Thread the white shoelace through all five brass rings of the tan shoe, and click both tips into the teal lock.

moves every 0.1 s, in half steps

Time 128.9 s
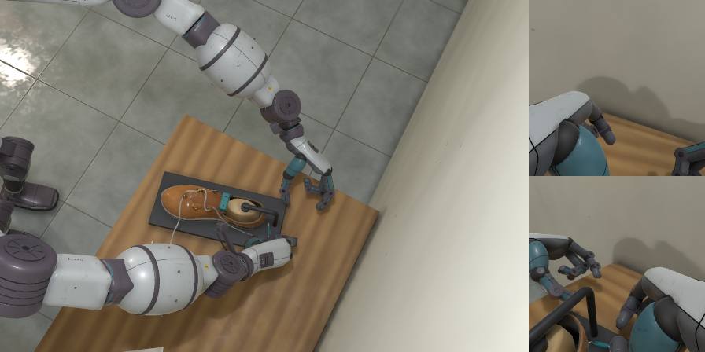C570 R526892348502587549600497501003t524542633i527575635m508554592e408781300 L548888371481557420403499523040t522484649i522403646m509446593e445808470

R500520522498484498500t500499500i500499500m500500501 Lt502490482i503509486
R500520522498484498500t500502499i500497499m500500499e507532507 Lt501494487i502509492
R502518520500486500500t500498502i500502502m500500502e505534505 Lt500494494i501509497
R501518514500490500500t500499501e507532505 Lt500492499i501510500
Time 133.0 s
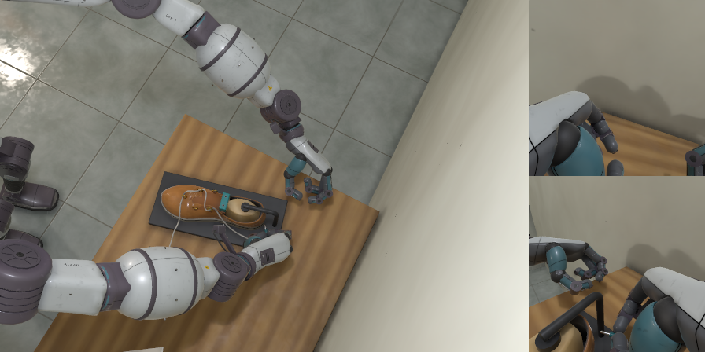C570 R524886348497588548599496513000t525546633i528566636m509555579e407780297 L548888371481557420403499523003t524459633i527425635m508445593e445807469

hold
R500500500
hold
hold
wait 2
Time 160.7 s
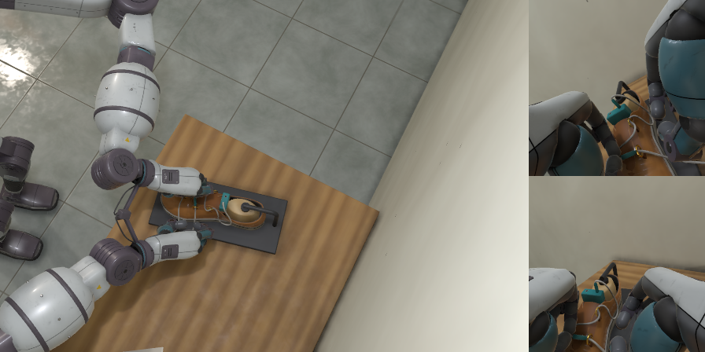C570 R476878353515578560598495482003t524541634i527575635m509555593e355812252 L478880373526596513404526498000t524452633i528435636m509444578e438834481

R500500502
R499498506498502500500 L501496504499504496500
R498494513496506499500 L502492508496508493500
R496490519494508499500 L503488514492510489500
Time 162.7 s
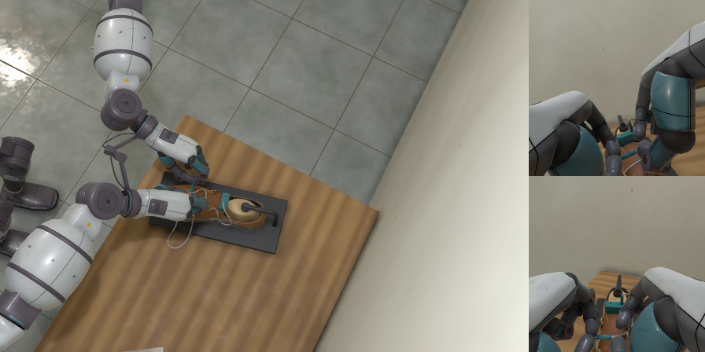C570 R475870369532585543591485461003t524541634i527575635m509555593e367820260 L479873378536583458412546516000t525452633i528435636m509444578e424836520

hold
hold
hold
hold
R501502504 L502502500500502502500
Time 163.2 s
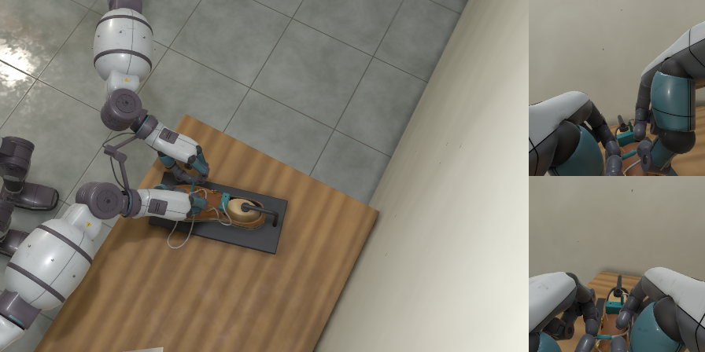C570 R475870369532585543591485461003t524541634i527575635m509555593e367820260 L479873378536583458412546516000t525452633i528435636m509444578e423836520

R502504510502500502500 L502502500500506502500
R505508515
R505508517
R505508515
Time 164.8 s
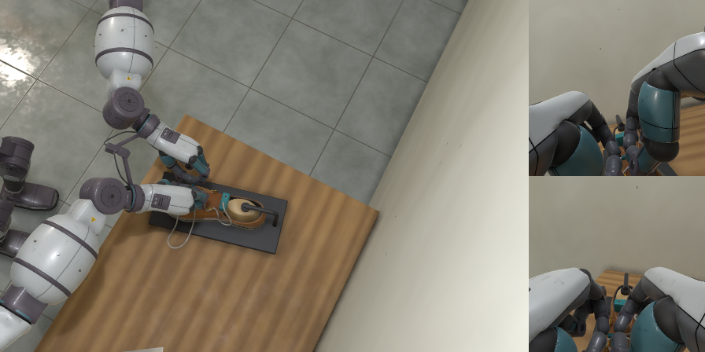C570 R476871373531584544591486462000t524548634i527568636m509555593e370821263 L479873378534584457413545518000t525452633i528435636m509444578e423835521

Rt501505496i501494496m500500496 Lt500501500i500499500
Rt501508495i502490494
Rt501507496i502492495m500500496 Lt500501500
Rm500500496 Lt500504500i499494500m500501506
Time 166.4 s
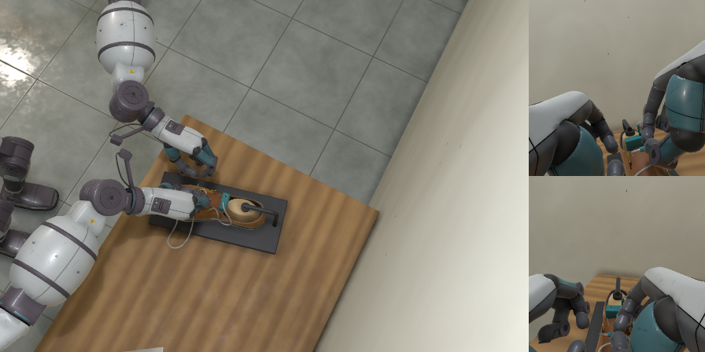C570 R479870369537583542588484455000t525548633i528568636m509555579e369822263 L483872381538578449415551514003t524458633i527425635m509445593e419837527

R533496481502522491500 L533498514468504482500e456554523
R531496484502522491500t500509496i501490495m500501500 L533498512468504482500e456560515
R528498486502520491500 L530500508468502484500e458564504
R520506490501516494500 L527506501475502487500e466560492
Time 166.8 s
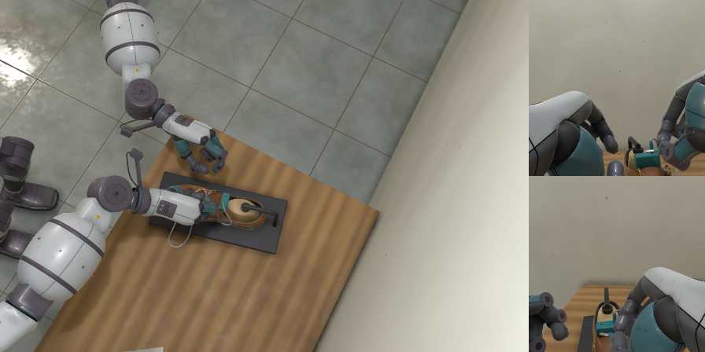C570 R486869365547580538580480443000t525548634i527568636m509556579e371825265 L490870383544561434421561504003t524458633i527425635m509445593e411848530

R513512493501510496500 L521512494482502489500e475552485
R507518496 L516516487489500494500e488540480
R502522498t500506497i501493496 L509520482
R500516500t500504498i501495497m500500499 L505514483
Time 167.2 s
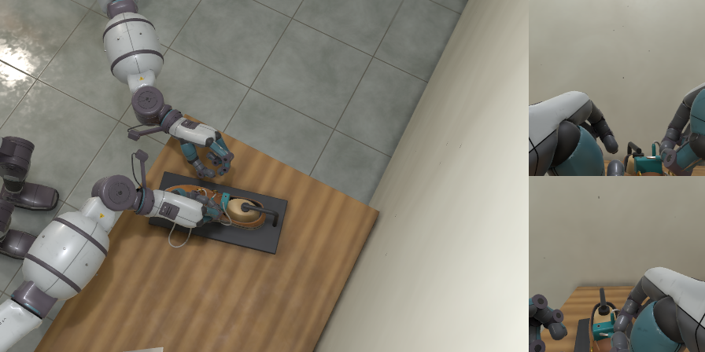C570 R488872365550579537577479439000t525548634i527568636m509556579e372828267 L493873381546553429424565499003t524458633i527425635m509445593e408856527

R500508500 L504508489
R500504500 L501504496
hold
L500500500
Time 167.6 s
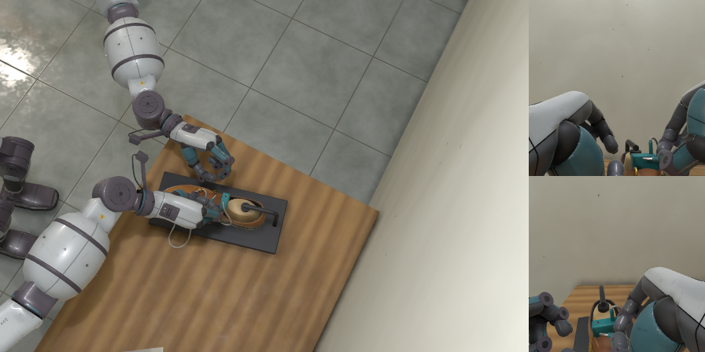C570 R488873364550578536577479439000t525548634i527568636m509556578e372829267 L494874379546553429424565499003t524458633i527425635m509445593e408857525

hold
Rm500500501
R500500502493498497500i501494496
R499500504486494493500e507494505 L500500500500500502500
R499502506478492490500t500505497 L500500500501502504500
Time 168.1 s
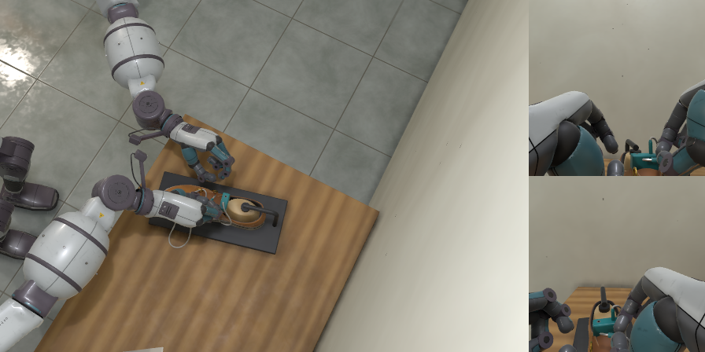C570 R488873365552579533577473443000t524547634i527567636m509556579e373829267 L494874379546553429424565499003t524458633i527425635m509445593e408857525

R499502506471488485500 L502500502501502506500
R500506508466486484500t500506497 L502500502502500508500
R500504508466486482500t500507497i501493496 L500500502500500510500
R498504509466486482500t500508496i502492495e509494504 L500498500501502514500
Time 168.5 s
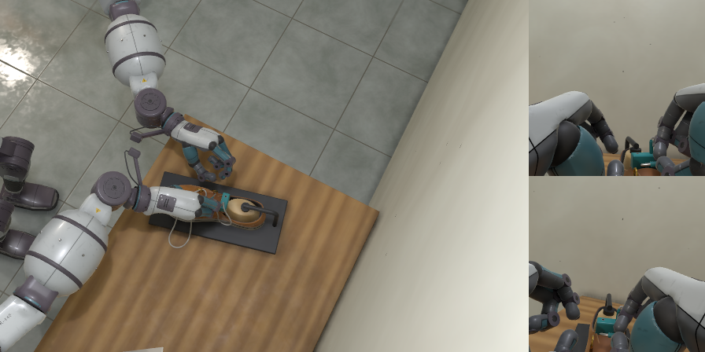C570 R488874366558579520578453458000t524547634i527567636m509556579e374829268 L494874380542556428420560500003t524458633i527425635m509445593e410854526

R498504509466486484500t500509496i502491495 L502500502502502520500
R500504508471486485500i502491494 L504498501503502526500
R504508507479486488500 L502498502503502528500e532440508
R504508507490486490500 L502498502504502530500
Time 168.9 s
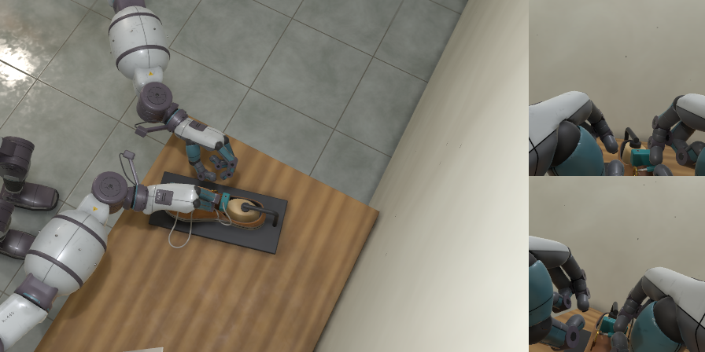C570 R488875367564576511576439475000t524547634i528567636m509556579e375828269 L494874380531563429411546502003t524458633i527425635m509445593e414846527

R506508509499488494500 L504498501506502531500
R506506509505490497500 L504498501506502529500
R506504509 L504496501505502524500
R504504507504496499500 L503500504504502518500
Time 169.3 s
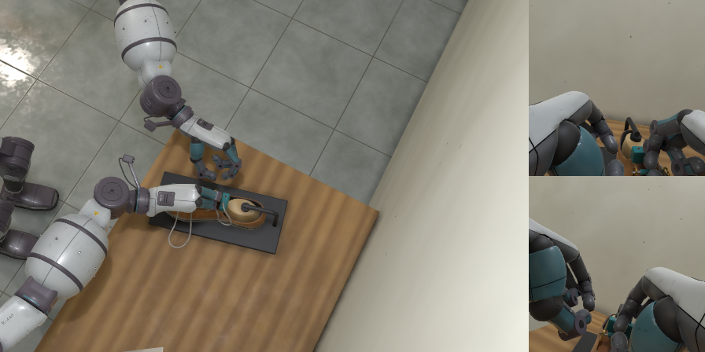C570 R489876369565574516576438478000t524547634i528567636m509556579e374829268 L494874380518569430404528504003t524458633i527425635m509445593e420836527

hold
hold
hold
hold
L499504496500502500500
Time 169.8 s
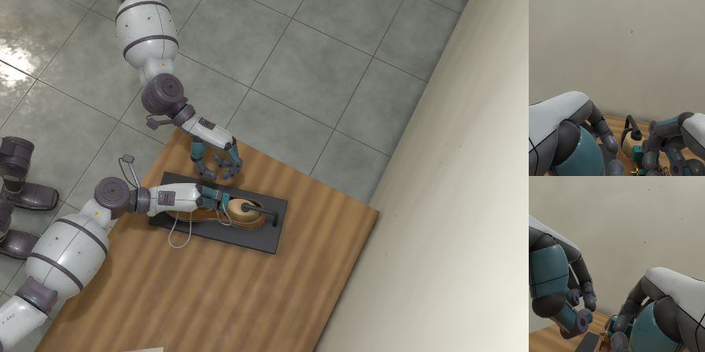C570 R489876370565574517576438479000t524547634i528567636m509556579e374830268 L494874380516570431404526504003t524458633i527425635m509445593e421833527

R500500500500498502500 L498508492502504500500
R500502500500496502500 L496512489504506497500
L495512487504508497500
R500502502500496500500 L495516487504506497500
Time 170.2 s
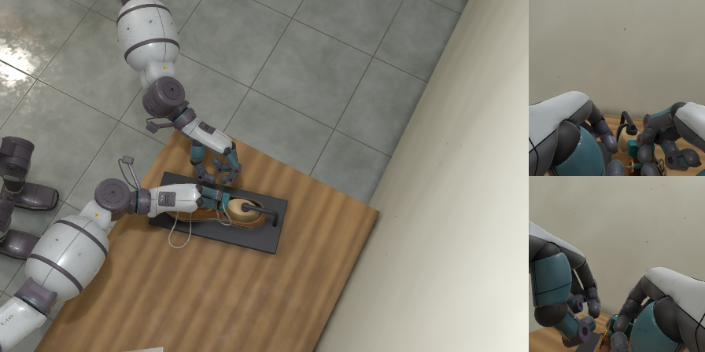C570 R489876370564574519576439480000t524547634i528567636m509556579e374829268 L493877378514571431404527509003t524458633i527425635m509445593e421833526

R503500504 L497512486502506498500e506498491
R503502505504496499500 L497512486
R501502506506496499500 L500510488502502500500
R500504502508494498500 L498512492502502500500
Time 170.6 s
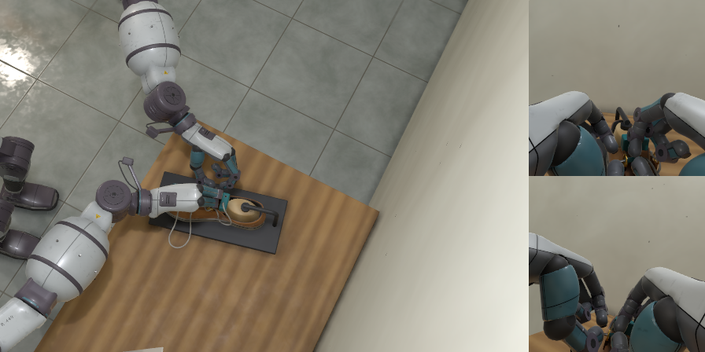C570 R490877371564574522577439481000t524547634i528567636m509556579e373830268 L493880376513572432405528512003t524458633i527425635m509445593e422834524

R502500500510494498500e491498494 L499506494
R500500500508494498500 L499504496
hold
R500502500
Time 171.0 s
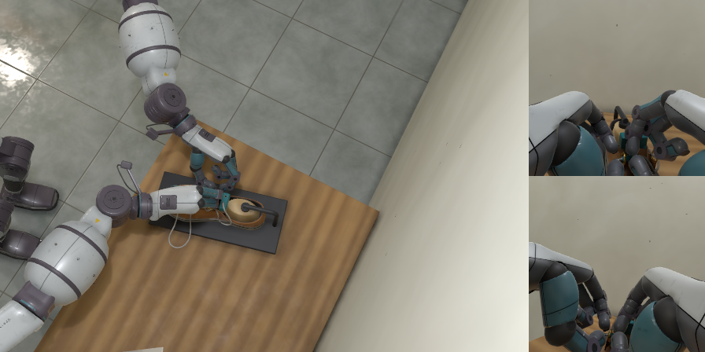C570 R490877371564572527577439481000t524547634i528567636m509556579e372829267 L493880375513572432405528512003t524458633i527425635m509445593e423834523

hold
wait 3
R500500502 L498502498t500499500i500501500
Lt500495500i500505500
hold
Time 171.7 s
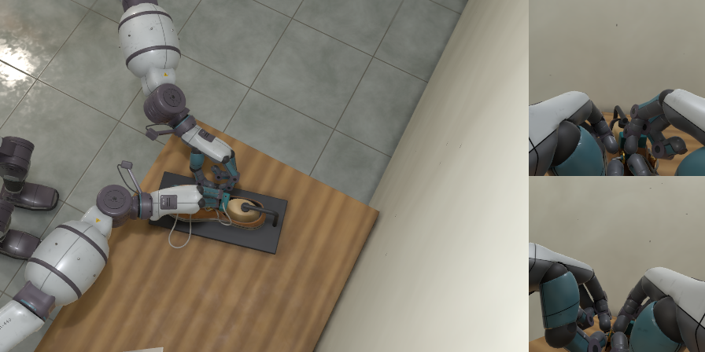C570 R490877371564572527577439481000t524547634i528567636m509556579e372830267 L492880375513572432405528512001t524457633i527427635m509445593e422834523

Lt500501500i500505500
Li501505500
Li501505500
Lt500497499i500501499
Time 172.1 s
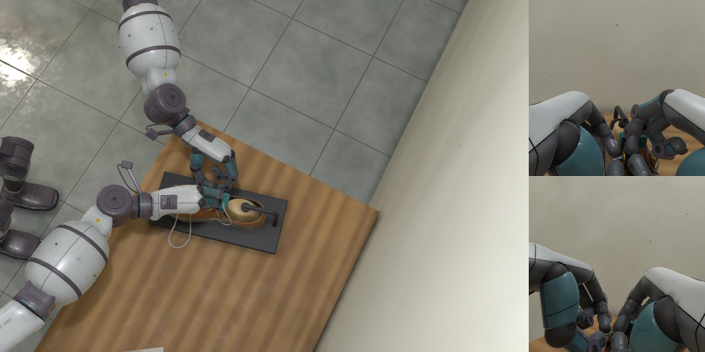C570 R490877371564572527577439481000t524547634i528567636m509556579e372830267 L493880375513572432405528512000t524458633i528432636m509445593e422834523

Lt501492498i501504497m500501497
Lt501489496i501507495m500501496
Lt501491496i501508495
Li502508496m500500496
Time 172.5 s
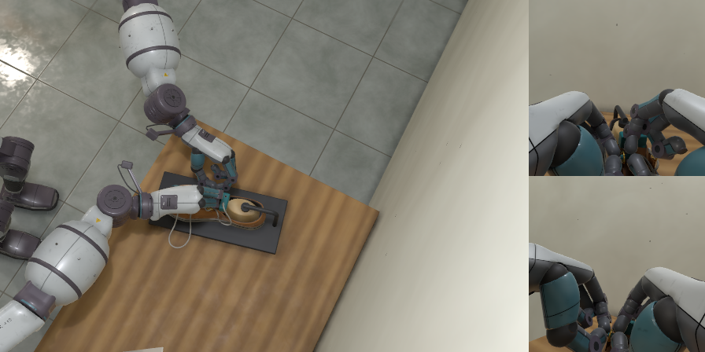C570 R490877371564572527577439481000t524547634i528567636m509556579e372830267 L492880375513572432405528512000t524452632i528434634m509446589e422834523

Lt501496498i500504499m500500496
Lt501498499i500501500m500500496
L500500500m500500496
Rt501504498i501495497 Lm500500496
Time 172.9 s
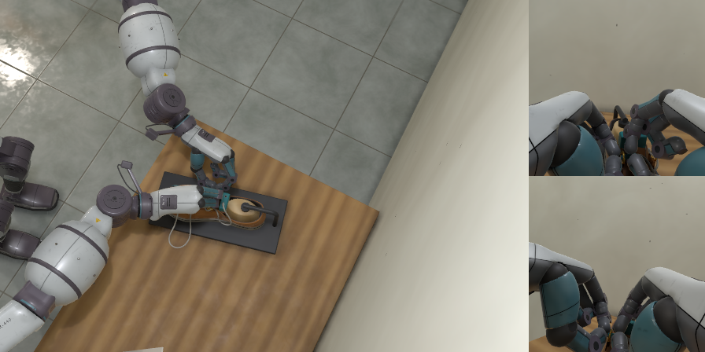C570 R490877371564572527577439481000t524547634i528567636m509556579e372830267 L492880375513572432405528512000t524452632i528434634m509446584e422834523

Rt501500500i500499500 Li501502499m500500496
Rt500499500i500501500
Lm500499498
Rt500498500i500502500
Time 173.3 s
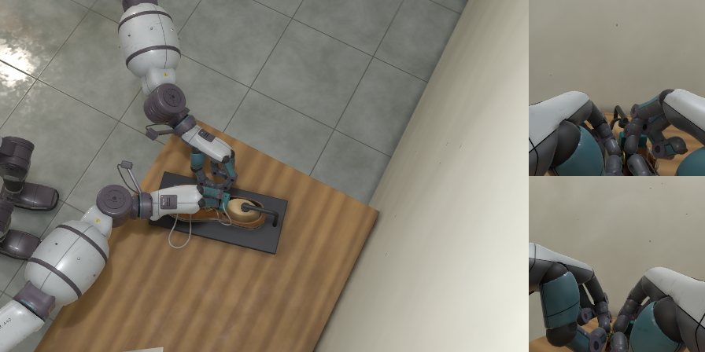C570 R490877371564572527577439481000t524547634i528568636m509556579e372830267 L492880375513572432405528512000t524452632i528434634m509446580e422834523

Rt500498500i500502500
Rt500495500i499506500m500500501
Rt500495500i499507500m500499506
Rt500497500i499505500m500498509
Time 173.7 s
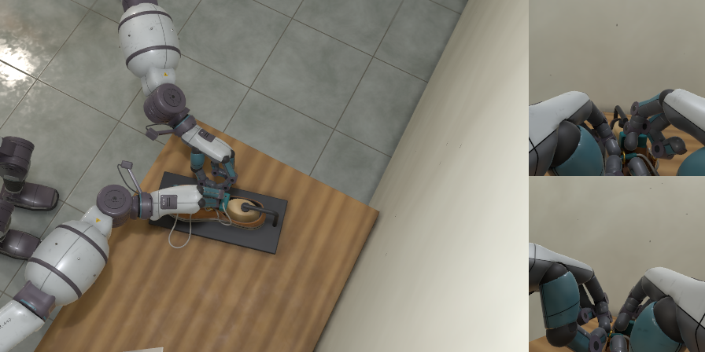C570 R490877371564572527577439481002t524542634i527574636m509555581e372830267 L492880375513572432405528512000t524452632i529434634m509445580e422834523

Rm500498509
Rt500500499m500500507
Rm500501505
Ri500499500 L500500500502500500500
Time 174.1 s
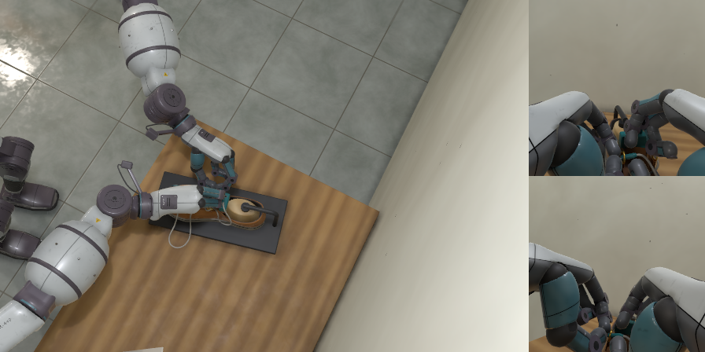C570 R490877371564572527577439481003t524541633i526576636m509554591e372830267 L492880375513572432405528512000t524452632i529434634m509445580e422834523

R502498500 L503500504504502499500
R504496499 L506502509504502499500
R504496499500500498500 L507504517506500499500
R504496499 L508506521
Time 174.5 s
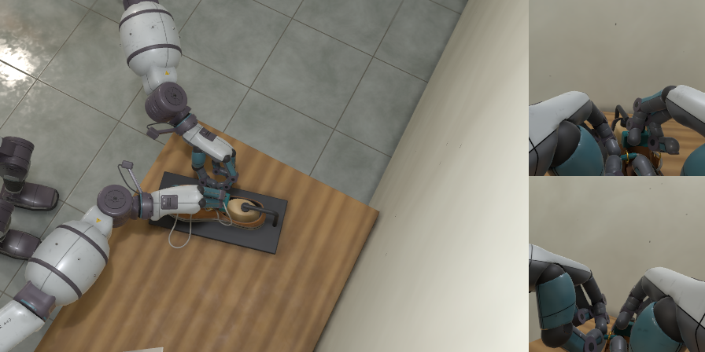C570 R491876371564572527577439481003t524541633i526575636m509554592e372830267 L493881377513574434405528514000t524452632i529434634m509445580e423833524

Rm499500501 L511504524504500499500
L514506528
R500500500 L514506530e494488520
R500492500 L512500528e494486520
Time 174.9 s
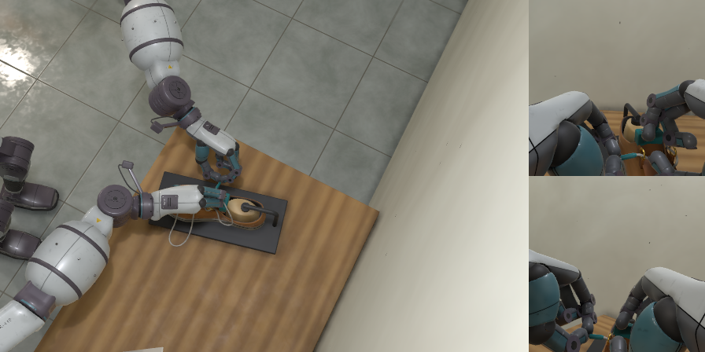C570 R491876371565571527576438481003t524541633i526575636m508554593e372830267 L495882382513575435405529514000t524452632i529434634m509445580e422831527

R500482500 L511488524e495482517
R500468498500500502500 L507472515500498498500e498480513
R497464496501500506500 L501462506501496494500
R500460492505502513500 L495452493502492487500
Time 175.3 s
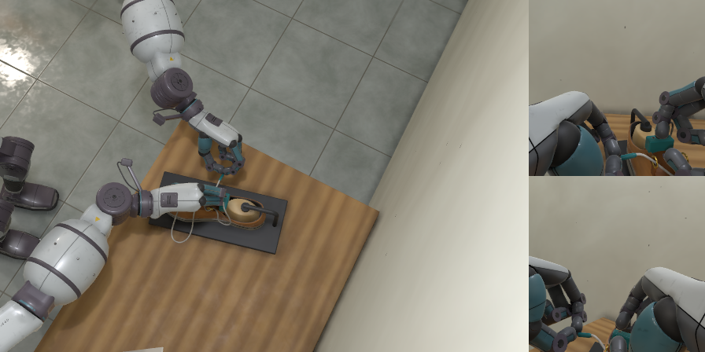C570 R491871371563572527577440480003t524541633i526575636m508554593e372826266 L497878385515575435406530513000t524452632i529434634m509445580e421828529

R504458487511506524500e510444490 L490438480504484481500
R505458485512508532500e515432491 L486436470506480476500t501497499m500499499
R503458485513508534500e515430493 L487436466505478475500t502496498i500503499
R503462485513508536500e513434495 L490450469504482479500t501495498i500504499
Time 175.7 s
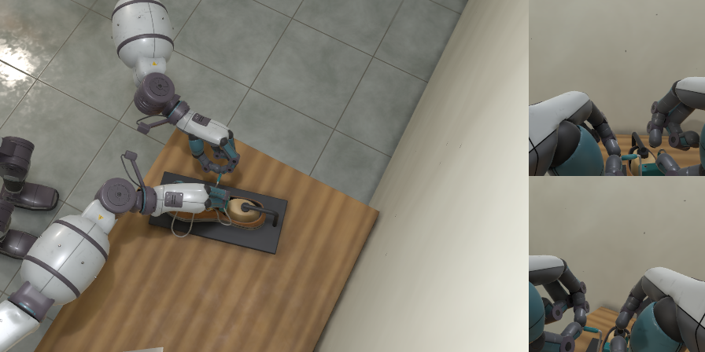C570 R491863368550581531586457473003t524541633i526575636m508554593e374815264 L496865381533573440410543503000t525452632i528434635m509444579e423831525

R505460485513508536500e511434496 L492468471t501494497i500506497
R506462489513508532500e512442500 L496482478501496496500t501493497i501507496
R506472499509506525500 L498492488t501496498i501504497
R504484507505504515500 Lt501498499i501503498
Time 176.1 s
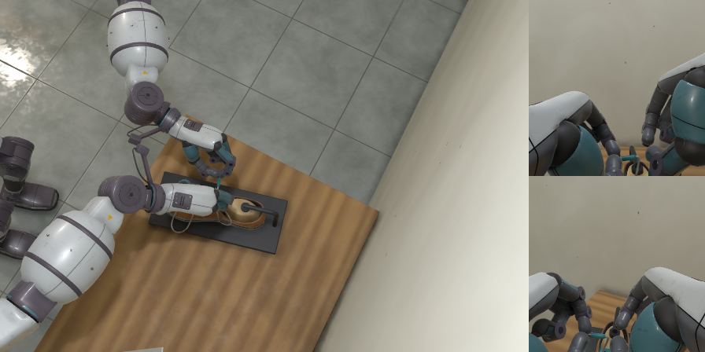C570 R491857366534587536591479465003t524541633i526575636m508554593e377804264 L495860377539572443412548500000t525451632i528434635m509444579e425832521

R505492513 L500500500
R502498510
R503500505
hold
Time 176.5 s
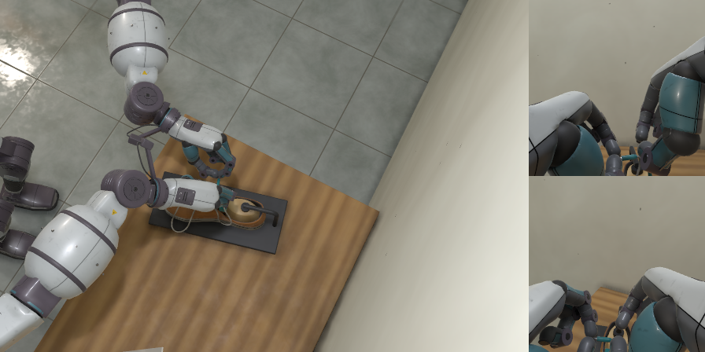C570 R492856368532588536592481464003t524541633i526575636m508554593e379803266 L495860377540572443412548500000t525452632i528434635m509444579e425832520

R500500500
hold
hold
R500504502 L500500502496502501500
R501506506 L501498504490504502500
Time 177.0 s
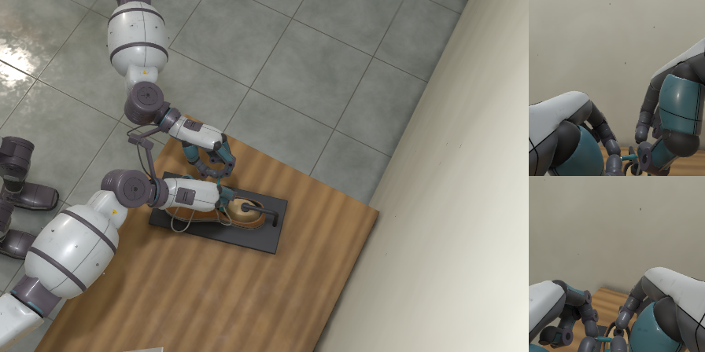C570 R491856368532588536592481464003t524541633i526575636m508554593e379804266 L495860377539571442412548500000t525452632i528434635m509444579e425832521

R502510512 L501500504484506501500
R503510516 L501500504484508501500
R503510516 Lt500497499i501504498
R502506512 L502498502496502501500
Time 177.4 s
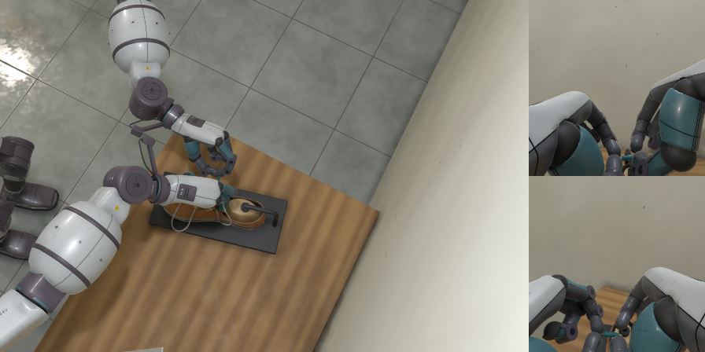C570 R492858371532588536592481464003t524541633i526575636m508554593e381805267 L495860377536566434412547499000t525452632i528434635m509444579e422835524

R502504508 L500500498498500500500i500504498
R501504506
hold
hold
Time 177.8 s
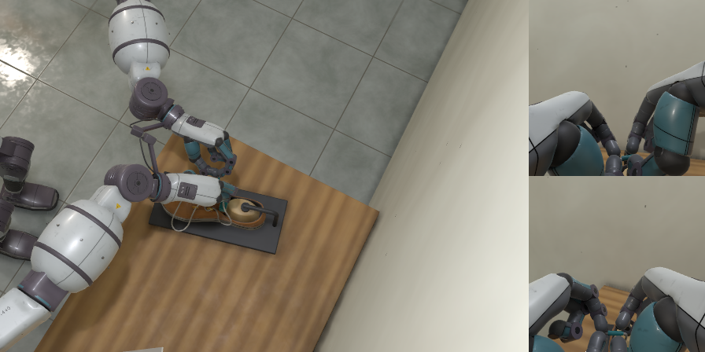C570 R492859372532588536592481464003t524541633i526575636m508554593e382806268 L495860377536566434412547499000t524452633i528435635m509444579e422835524

Rt500501500i500498499
Rt500505500i501494499
Ri501495500
Rt500504500i501495500
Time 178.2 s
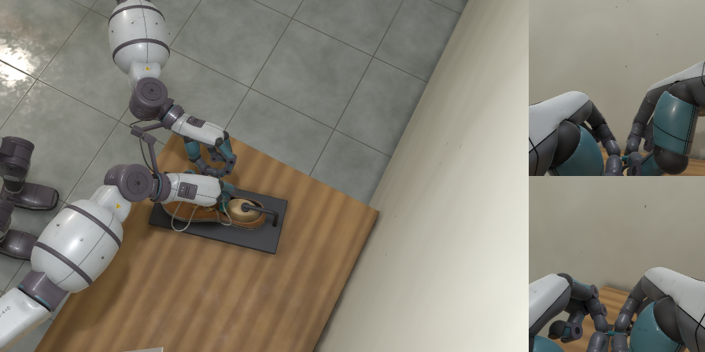C570 R492859372532588536592481464000t524546633i527570635m508554593e382806268 L495860377536566434412547499000t524452633i528435635m509444579e422835524

Rt500503500i500495500
Rt500503500i500501500
Rt500503500 Lt500498499i501503498
Rt500500499i500497499m501500499 L500500500t500499500i500501500
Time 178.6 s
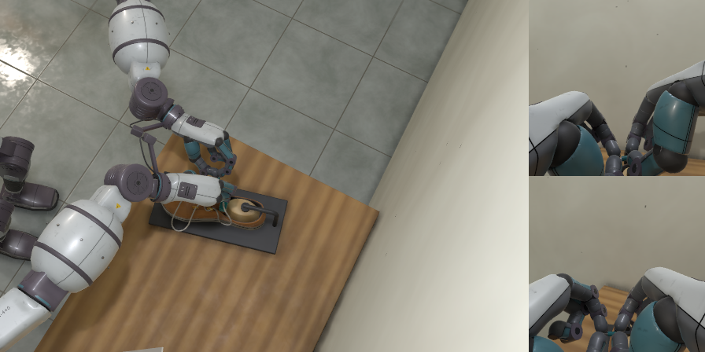C570 R492859372532588536592481464000t524548633i527570636m508554593e382806268 L495860377536566434412547499000t524452633i528435635m509444579e422835524

Rt501502498i501492497m501500496 Lt500501500i500499500
Rt501506496i502490495
Ri501493497m500500496 Lt500501500i500499500
Rt500504498i500497498m500500496 Lt500505500i499494500m500501506
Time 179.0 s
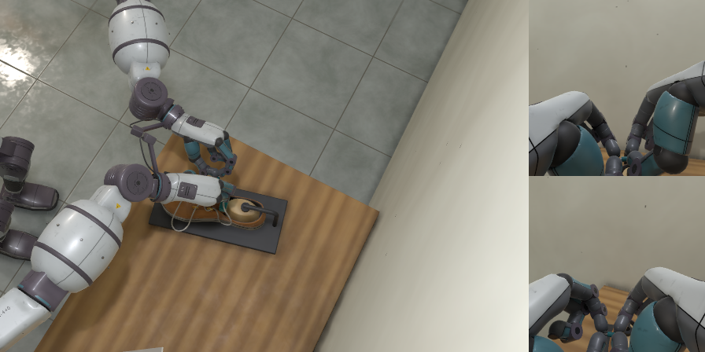C570 R492859372532588536592481464000t524547633i527567635m509554588e382806268 L495860377536566434412547499000t524453633i528433635m509444579e422835524

Rt500503498m500500496 Lt500507500i499492500m500502509
Rm500500496 Lt500505500i499493500m500502509
Rm500500496 Lm500500507
Rm500500496 Lm500500505
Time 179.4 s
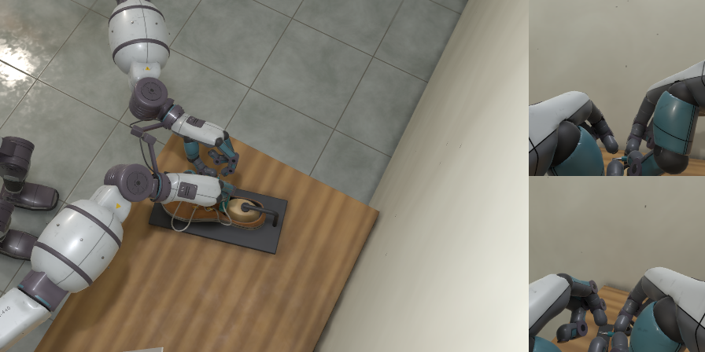C570 R492859372532588536592481464000t524547632i528567635m509555583e382806268 L495860377536566434412547499003t524459633i527425635m509446590e422835524

hold
Rm500501497 Lm500500502
hold
hold
R500498498 L501500506e501492504
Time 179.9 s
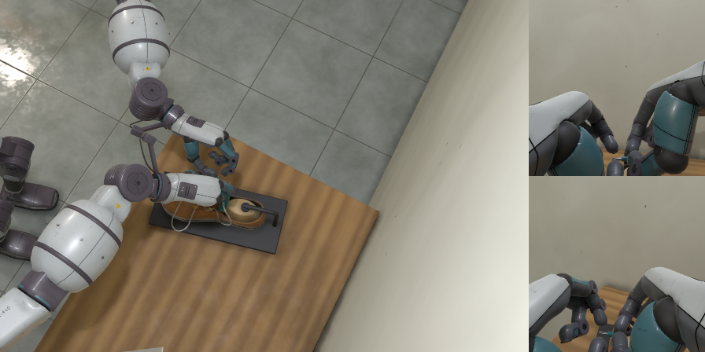C570 R492859372532588536592481464000t524547632i528567635m509556580e382806268 L495860377536566434412547499003t524459633i527425635m509446593e422835524

R501496496498502500500e500492498 L502500510
R511492494e507486505 L498500519
R529486494494504501500e519482515 L493502524
R557482499490508502500e544478536 L481502528
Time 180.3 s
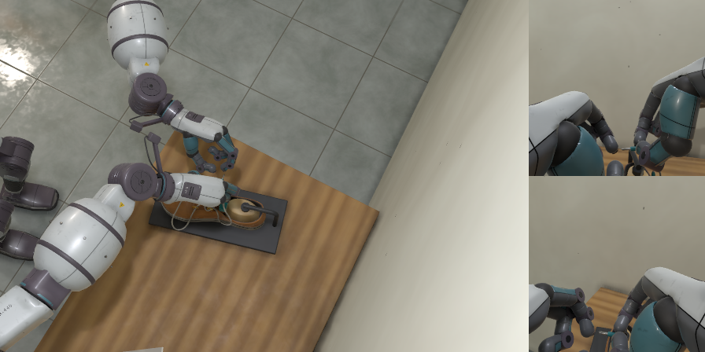C570 R496857371532589533591481463000t524547632i528567635m509556579e383804269 L494860381536566434412547499003t524459633i527425635m509446593e420834527

R581476506487512505500m500500499e561472553 L473504526
R598474509483514505500e575468571 L469506527
R604470510483514505500t501504498i501496498e577466581 L468504523
R600470509483512505500t501505498i501495498e571468582 L475506519
